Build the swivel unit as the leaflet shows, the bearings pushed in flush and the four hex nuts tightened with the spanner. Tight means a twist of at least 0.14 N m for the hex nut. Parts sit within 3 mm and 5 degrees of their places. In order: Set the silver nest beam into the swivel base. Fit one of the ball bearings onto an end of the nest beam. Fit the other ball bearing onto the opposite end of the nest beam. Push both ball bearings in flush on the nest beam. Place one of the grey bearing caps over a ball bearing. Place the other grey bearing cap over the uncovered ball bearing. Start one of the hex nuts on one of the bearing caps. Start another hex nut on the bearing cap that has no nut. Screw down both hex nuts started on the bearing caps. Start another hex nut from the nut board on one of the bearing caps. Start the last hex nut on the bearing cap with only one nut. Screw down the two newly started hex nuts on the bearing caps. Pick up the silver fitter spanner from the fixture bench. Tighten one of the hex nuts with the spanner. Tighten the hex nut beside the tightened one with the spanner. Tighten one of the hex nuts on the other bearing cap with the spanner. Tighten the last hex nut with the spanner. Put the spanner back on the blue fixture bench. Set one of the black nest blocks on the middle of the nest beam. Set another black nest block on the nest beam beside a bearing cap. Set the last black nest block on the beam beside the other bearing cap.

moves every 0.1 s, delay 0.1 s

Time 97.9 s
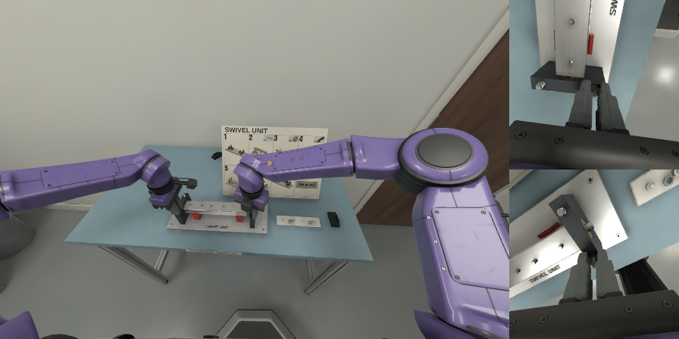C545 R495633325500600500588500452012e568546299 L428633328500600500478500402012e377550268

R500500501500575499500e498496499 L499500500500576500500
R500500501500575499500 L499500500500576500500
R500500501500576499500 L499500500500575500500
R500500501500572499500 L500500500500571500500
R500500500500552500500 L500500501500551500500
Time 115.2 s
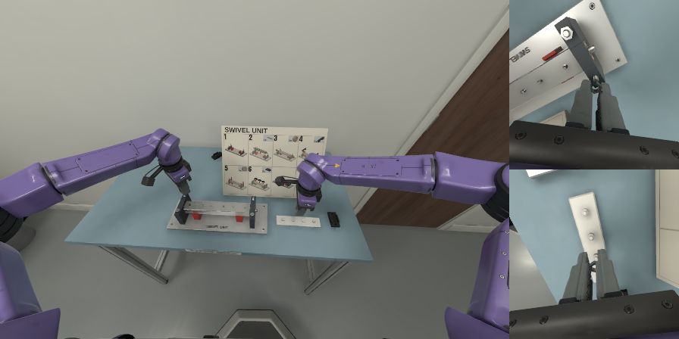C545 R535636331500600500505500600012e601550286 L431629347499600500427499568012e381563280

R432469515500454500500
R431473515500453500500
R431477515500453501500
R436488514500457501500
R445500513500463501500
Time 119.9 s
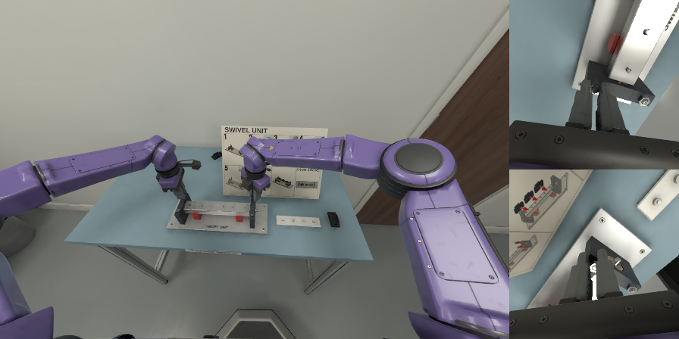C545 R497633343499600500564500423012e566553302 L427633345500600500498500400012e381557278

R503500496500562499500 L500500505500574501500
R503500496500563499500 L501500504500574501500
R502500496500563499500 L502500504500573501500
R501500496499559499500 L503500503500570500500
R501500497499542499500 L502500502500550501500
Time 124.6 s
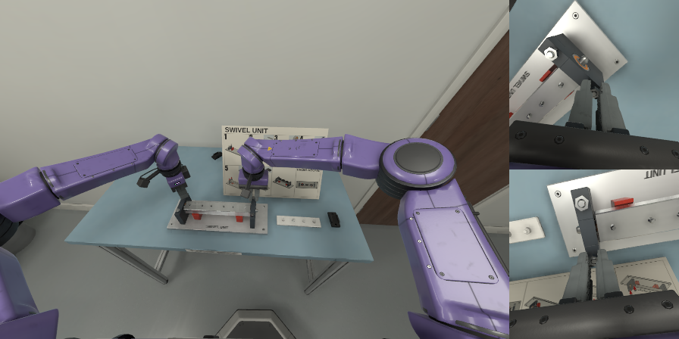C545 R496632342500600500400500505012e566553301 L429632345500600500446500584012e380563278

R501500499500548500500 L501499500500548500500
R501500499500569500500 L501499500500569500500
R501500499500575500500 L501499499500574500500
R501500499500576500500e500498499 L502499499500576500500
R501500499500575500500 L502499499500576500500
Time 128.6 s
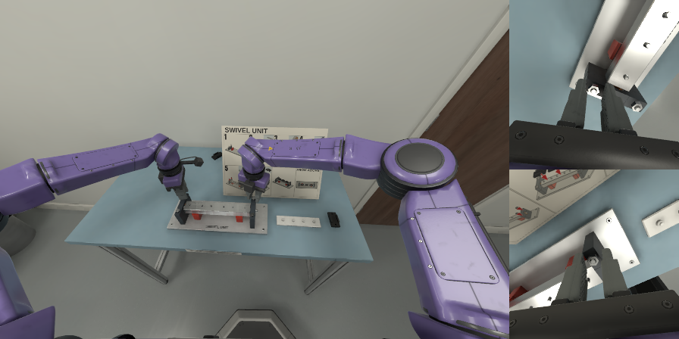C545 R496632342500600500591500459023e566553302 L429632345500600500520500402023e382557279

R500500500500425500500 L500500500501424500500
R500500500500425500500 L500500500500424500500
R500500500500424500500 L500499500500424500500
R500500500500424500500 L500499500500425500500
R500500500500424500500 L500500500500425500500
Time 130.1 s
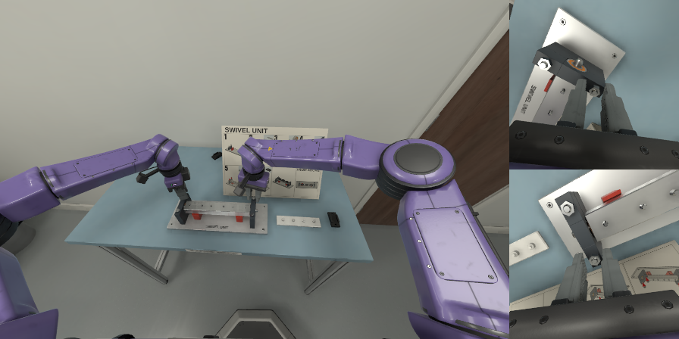C545 R496632342500600500402500520023e566554302 L429632345500600500459500591023e380563278

hold
R501500499 L500500499
hold
hold
hold
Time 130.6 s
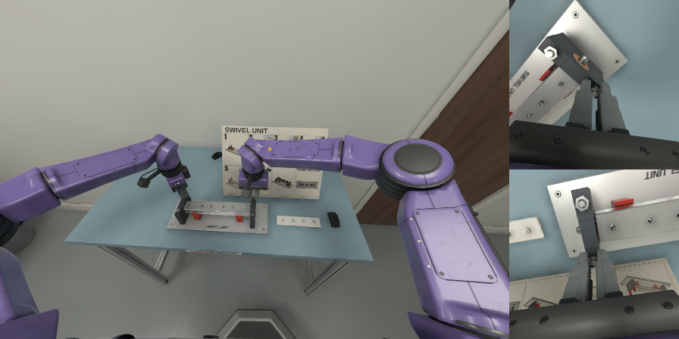C545 R496632342500600500400500505012e566554302 L429632345500600500446500584012e380564278

R502500499500525500500e499496499 L500500499500524500500
R502500499500549500500 L501500499500549500500
R502500499500569500500 L501500499500569500500
R501500499500575499500 L501500499500574500500
R501500499500577500500 L501500499500575500500
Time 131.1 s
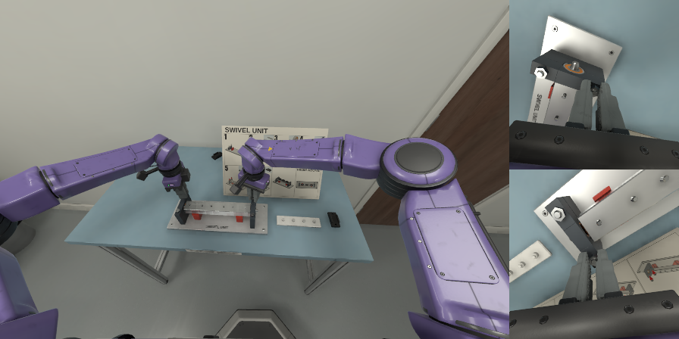C545 R496632342500600500416500554012e566553301 L429632345500600500496500600012e380563278

R501500500500577500500 L501500499500576500500
R501500500500576500500 L501500499500576500500
R501500500500575500500 L501500499500576501500
R501500500500576500500 L501500498500576501500
R501500500500576500500 L500500498499576500500
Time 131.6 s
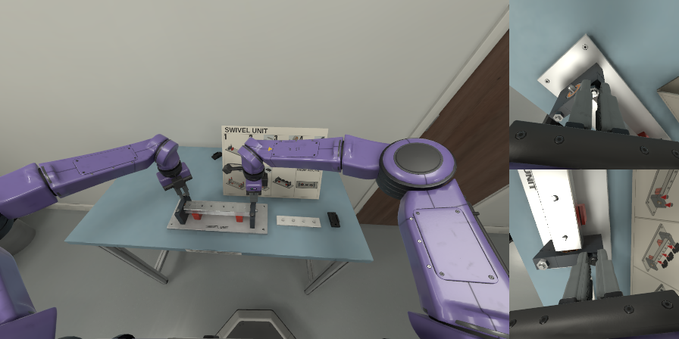C545 R496632342500600500510500600012e566553302 L429632345500600501586500550012e381560278

R501500500500576500500 L500500498499576500500
R501500500500575499500 L500500498499576500500
R501500501500575499500 L500500498499576500500
R501500501500576499500e498497499 L500500498499576500500
R501500501501576499500 L500500498499576501500
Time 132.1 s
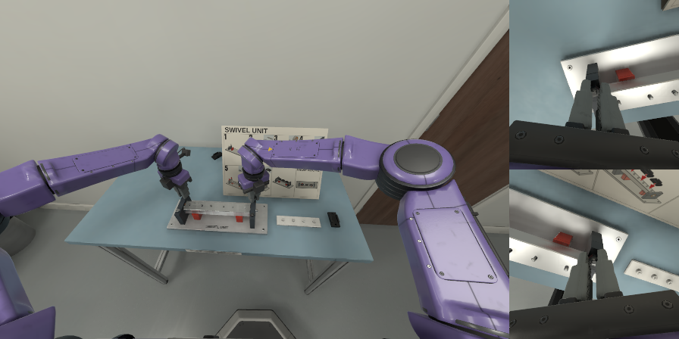C545 R496632341500600499593500538012e566554302 L429632345500600500584500446012e382558278

R502500501501576499500 L500500498500576501500
R502500501501575499500 L500500498500576501500e500499500
R502500501500575499500 L500500499499576500500
R502500501500576499500 L499500499499576500500
R502500501500576499500 L499500499499576500500
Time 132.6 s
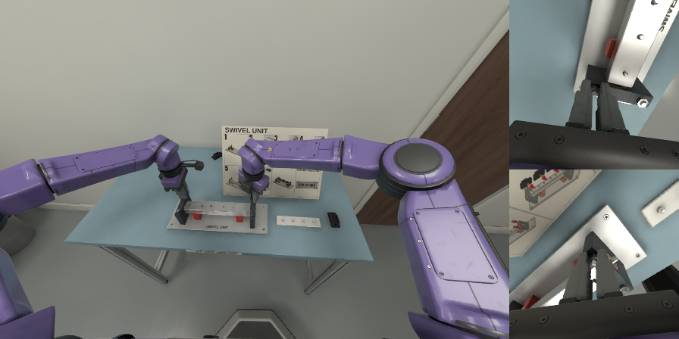C545 R496633342500600500576500435012e566553302 L430633345500600500491500400012e382557279

R502500501500576499500 L499500499500576501500
R502500500500576499500 L499500499500575501500
R502500500500576499500 L499500499500576501500
R502500500500572499500 L500500499500572501500
R502500500500551499500 L500500499500552501500
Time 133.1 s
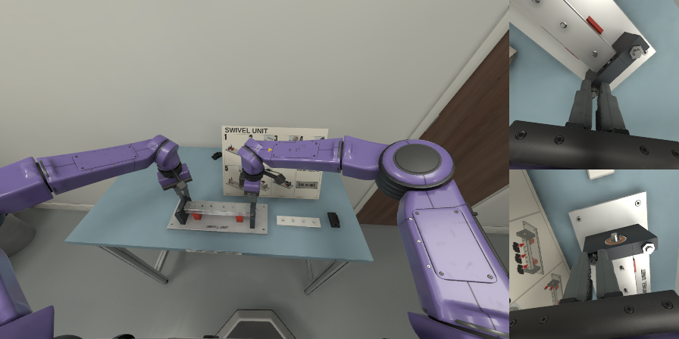C545 R496633342500600500488500401012e566554302 L429633345500600500412501452012e383555278

R502500500500528500511 L500500499500528501511
hold
hold
hold
R500500500500496499500 L500500500500497500500
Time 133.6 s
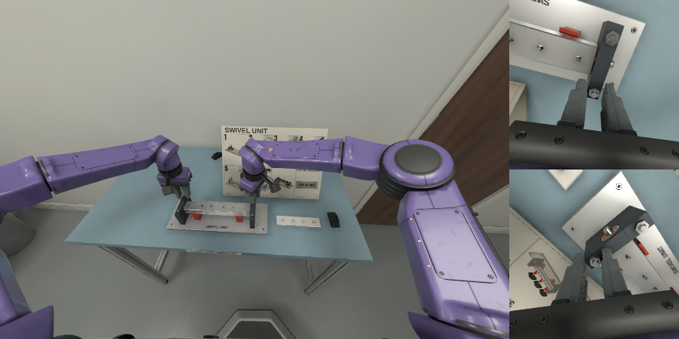C545 R496633342500600500445500416023e566554302 L429633345500600500400500496023e383554279

R500498500500476499500 L499499500500482500500
R500497500500454500500 L500497500500465500500
R500497500500436500500 L500497500500452500500
R500499499500430500500 L500498500500447500500
R500500499500428500500 L500500500500446500500
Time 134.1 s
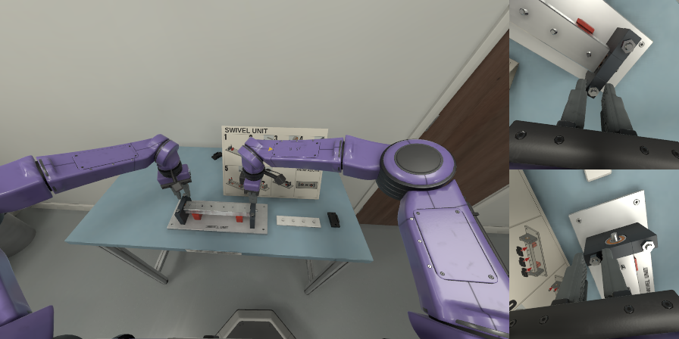C545 R496632342500600500493500400023e566554302 L429632345500600500409500459023e383554279

R500500500500427500500 L500500500500446500500
R500500500500427500500 L500500500500446500500
R500500500500427500500 L500500500500446500500
R500500500500428500500 L500500500500446500500
R500500500500428500500 L500500500501446500500
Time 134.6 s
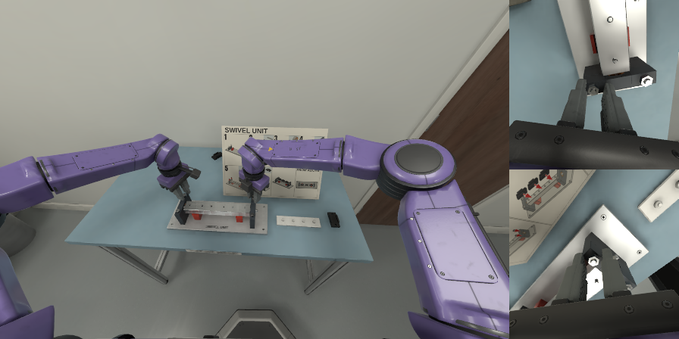C545 R496632342500600500577500436023e566554302 L429632345500600500457500409023e383555279

R500500500500428500500 L500500500501446500500e497506499
R500500500500427500500 L500500500501446500500
R500499500500427500500 L501499500500446500500
R500499500500427500500 L500500500500446500500
R501500500500428500500 L501500500500446500500
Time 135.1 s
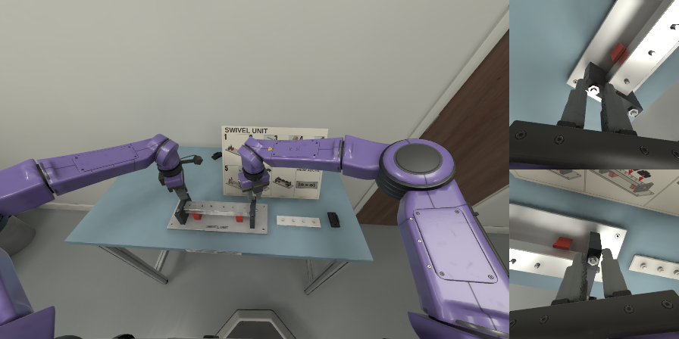C545 R496632342500600500590500544023e566554302 L429632345500600500541500409023e382557279

R501500500500428500500 L500500499500446500500
R500501500500428500500 L500500499500446500500
R500501500500428500500 L500501499500445500500
R500502499500427500500 L500502500501445500500
R500502500500431500500 L500502500501448500500
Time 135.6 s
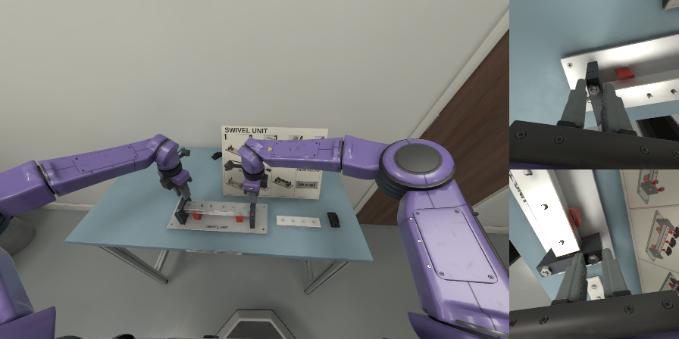C545 R496632342500600500507500600023e566554302 L429632345500600500594500465023e382558279

R500501500500451500500 L500501500500464500500
R500500500500474500477 L500500500500481500477
hold
R500500500499498500500
L500500500500500500500
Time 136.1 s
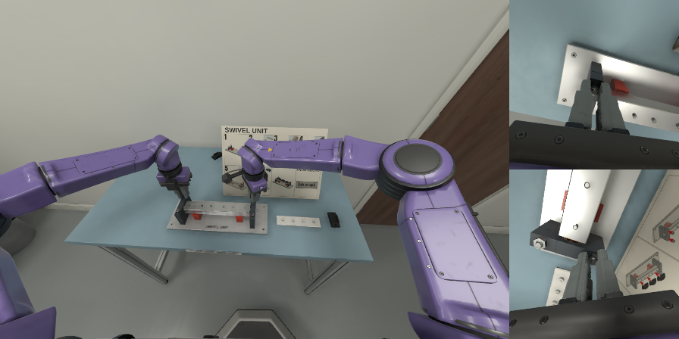C545 R496633342500600500455500589012e566554302 L429633345500600500600500504012e381559278

R500500499500504500500 L500500500500503500500
R500500500500524500500e499497499 L500500500500518500500
R500500500500547500500 L500500500500535500500
R500500500500565500500 L500500500500549500500
R500500500500573500500 L500500500500554500500
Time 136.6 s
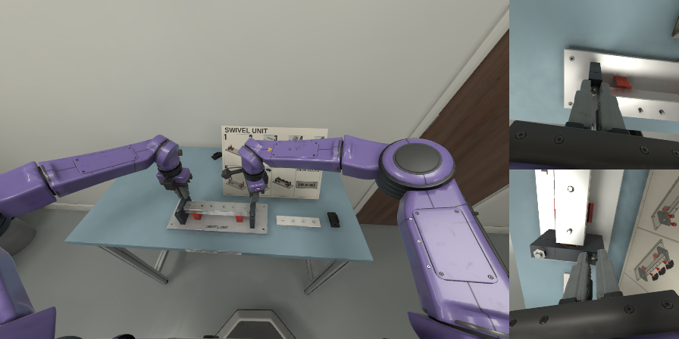C545 R496633342500600500484500599012e565553302 L429633345500600500598500481012e381559279

R500500500500574500500 L500500500500556500500
R500500500500575500500 L501500500500556500500
R500500501500575500500 L501500500500556500500
R501500501500575500500 L501500500500556500500
R501500501500575500500 L501500500500556500500
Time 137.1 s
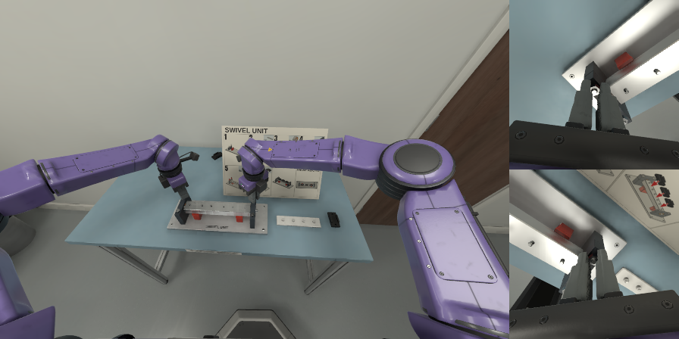C545 R496633342500600500579500561012e566554302 L429633345500600500554500416012e382557279

R501500501501575500500e499497499 L501500499500556500500
R501500501501575500500 L501500499500556500500
R501500501500575499500 L501500499500556500500
R502500501500574499500 L501500499499556500500
R502500501500575499500 L501500499499556500500
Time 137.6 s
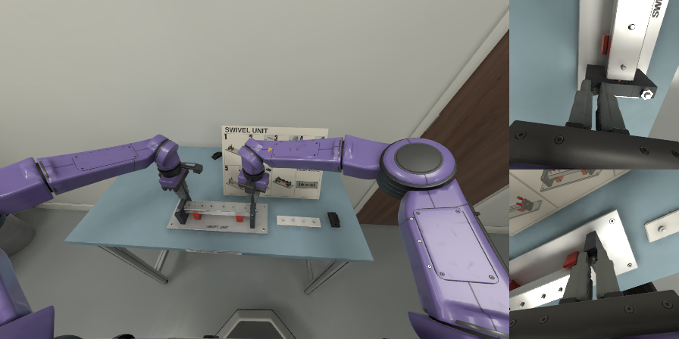C545 R496633341500600500591500459012e566553301 L429633345500600501477501403012e383556278

R502500501500575499500 L501500498499556501500
R503500501500571499500 L501500498499553501500
R503500501500551499500 L501500498499538501500
L501500498499520500500
hold
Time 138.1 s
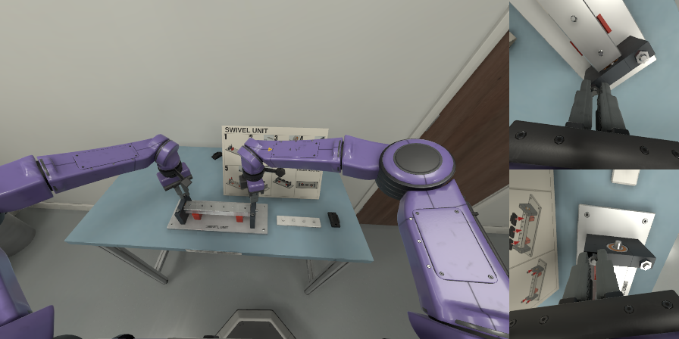C545 R496633341500600500520500402012e566554301 L429633345500600500419500442012e384554279

hold
hold
R503500500500500500512 L501500498500500500512
R503497500 L501497498500499500500
R501488499500500500500 L501488499500498499500
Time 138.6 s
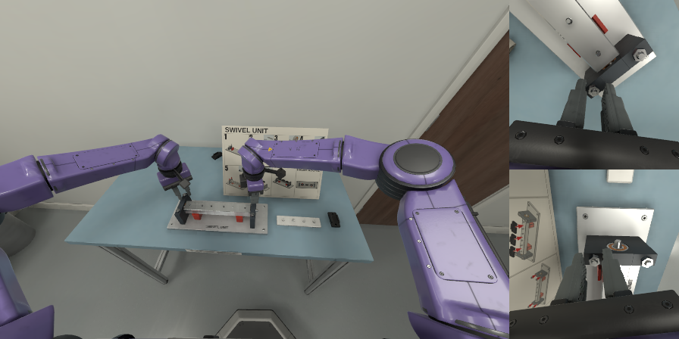C545 R496633342500600500516500401024e566554302 L429633345500600500417500444024e383554279

R499477495499501501500 L502478503499493496500
R496471478495505506500 L507475512498480486500
R494470458490509513500 L512477522496465475500
R492477438485513519500 L516484531494453467500
R491484430482514521500 L518490537492448463500
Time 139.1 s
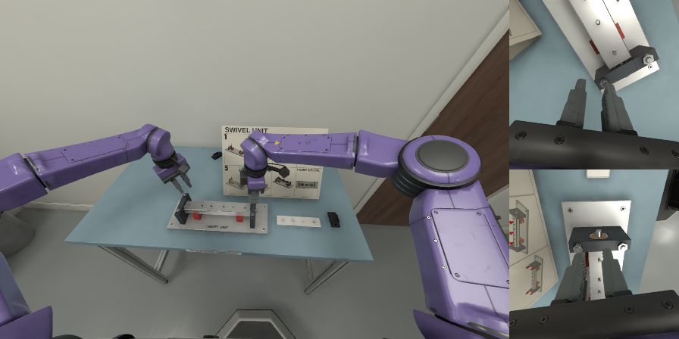C545 R495623334491599494510495401024e571551300 L432625349517599500434511425024e382555278

R492491435482513519500 L520499541489447462500
R493494448484510515500 L521506542488449462500
R495497468489507510500 L520514537489457466500
R497498485494503505500 L518518530491466472500
R499500495 L512514519495479482500
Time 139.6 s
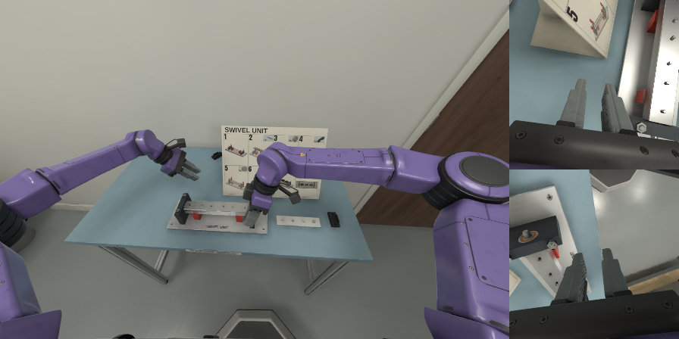C545 R492620312467592477497475403024e588557297 L440626365560579514506513401024e380566279

L506508509497489491500
L502502503
hold
L501500500
hold
hold
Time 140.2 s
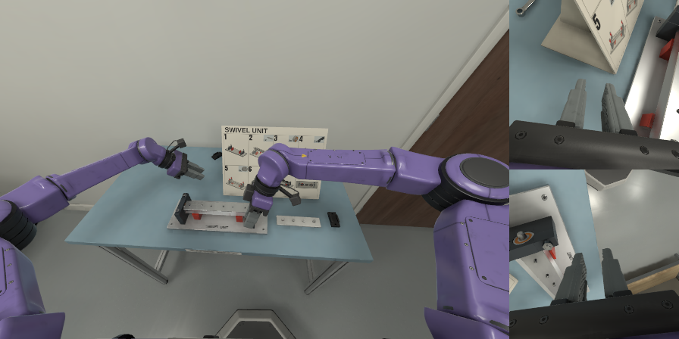C545 R492620311466591476497474404024e589558297 L442628369566572520521508402024e380571280

hold
R499500500
hold
L500501500
hold
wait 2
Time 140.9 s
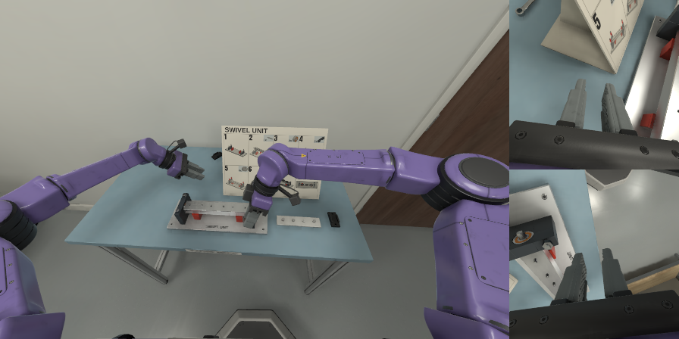C545 R492620311466591476497474404024e588558297 L442629369566572520521508402024e380571280

hold
B503500506
B509500517
B516500531
L498501501 B522501544
R498501502 L497501501 B527501555
R498501501 B532502565
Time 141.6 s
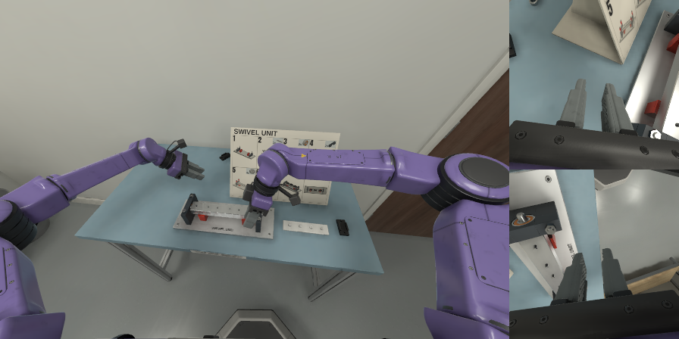C545 R492620311466591476498474403024e588558297 L442629369566572520521508402024e380571280

L498500500 B536502572
B540503579
B542503581
L499501500 B543503584
R499500500 B542503583
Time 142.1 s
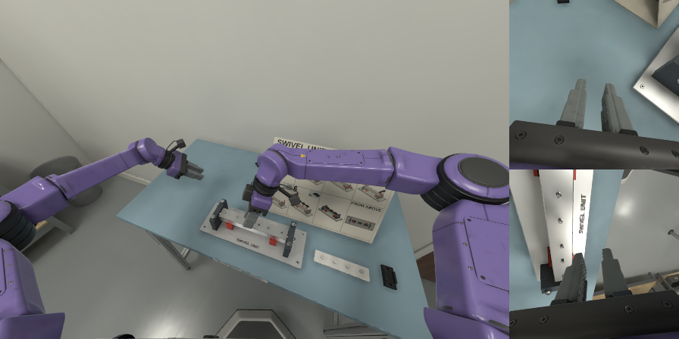C545 R491620311466591476498474404024e588558297 L442629369566572520521508402024e380571280

B541503582
B538503577
B535503569
B531502560
B526502549
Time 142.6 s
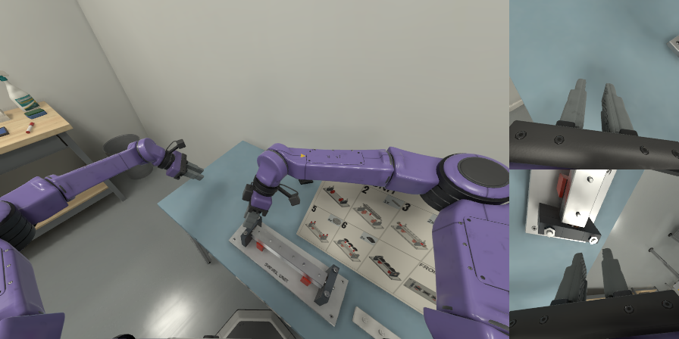C545 R492620311467591476498474404024e588558296 L442629368566572520521507402024e380571279

L502499500 B520501539
B514501527
R501499498 L502498499 B507501513
R502499499 L502499499 B502501501
L503499499501500500500 B500501491
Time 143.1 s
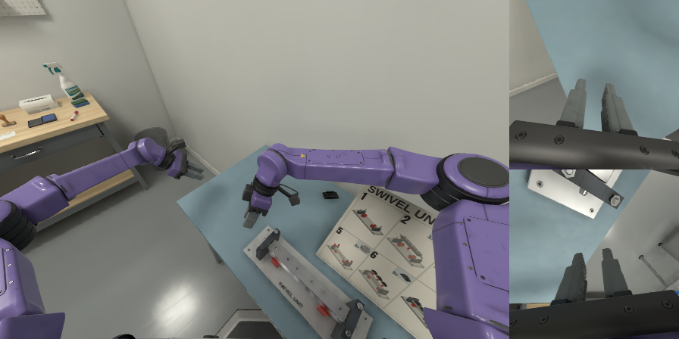C545 R492620311467591476497474404024e589558296 L442629369566572520521507402024e381571279

L502499499 B500501481
R501500500 B500501472
L501500501 B500501463
B500501455
L502499500 B500501447
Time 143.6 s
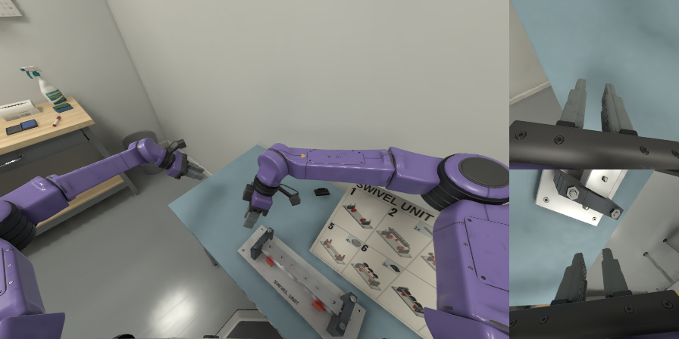C545 R492620311467591476497474404024e590558295 L442629369566572520521508403024e381571281

R502500499 L502499500 B500501440
B500501434
B500501428
R501500500 L501500500 B500501422
B500501418
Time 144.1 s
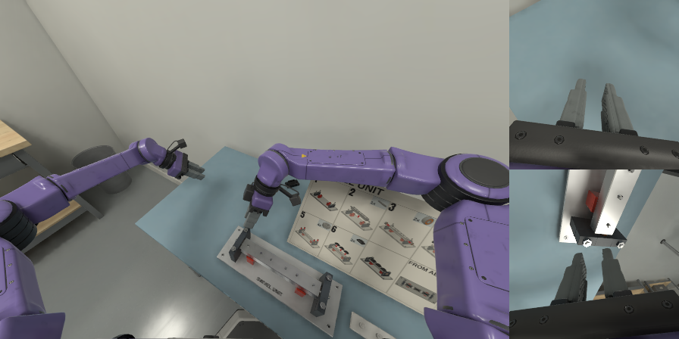C545 R492620311467591476497474404024e589558296 L443629369566572520521508403024e380571280

B500501415
B501501413
B501501411
L500500500 B501501410
B500501410
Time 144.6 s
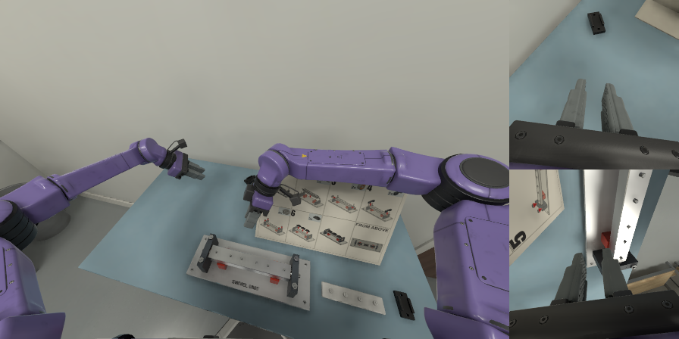C545 R492620311466591476497474404024e589558296 L443629369566572520521508403024e380571280

B501501411
B501501414
B501501418
B501501422
B501501427
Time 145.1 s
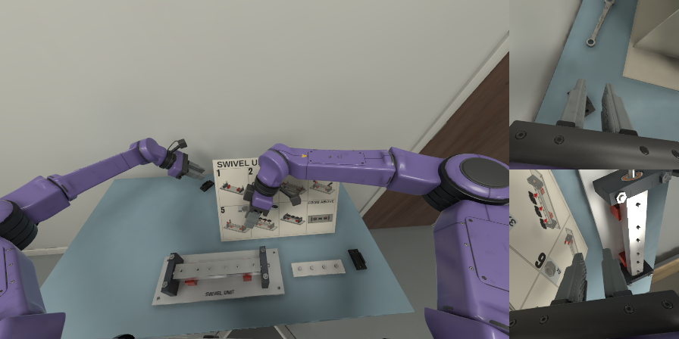C545 R492620311466591476498474404024e591558294 L443629369566572520521508403024e382571283

B501501432
B501501439
B501501447
B501501455
L498500499 B500501463
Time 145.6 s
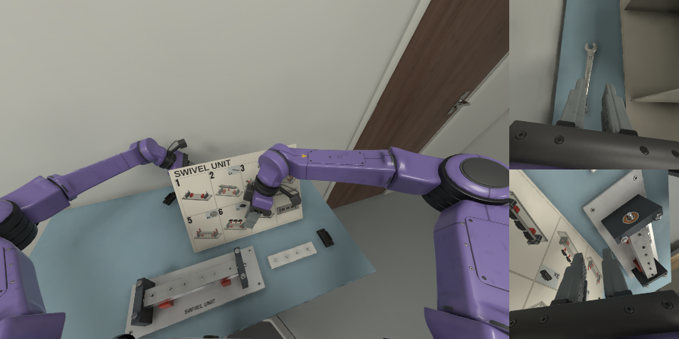C545 R492620311466591476498474404024e590558295 L443629369566572520521508403024e381571282

R499500500 B501501471
B501501480
B501501490
R498500500 L498500500
hold
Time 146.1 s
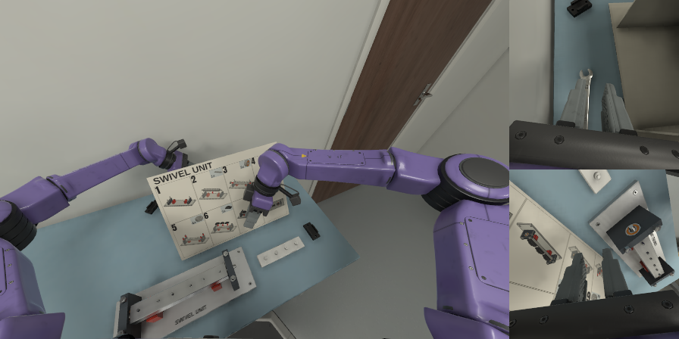C545 R492620311466591476498474404024e588558297 L442629369566572520521508403024e380571280

hold
hold
hold
L500501501500499499510 B500500500
L498509504498495496500
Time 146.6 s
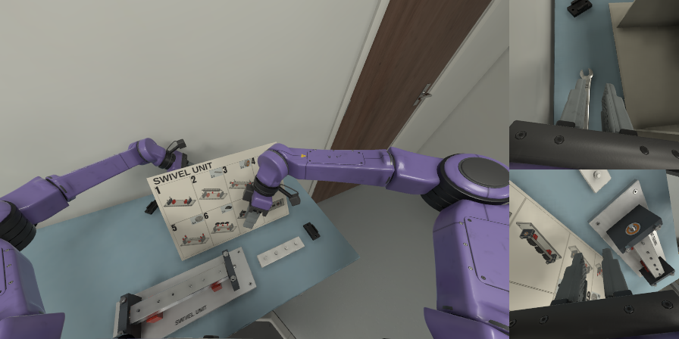C545 R492620311466591476497474404024e588558297 L442629369566572520521508403024e380571280

L496517507495492492500
L497526508495491492500
L500529508496493493500
L502522505
hold
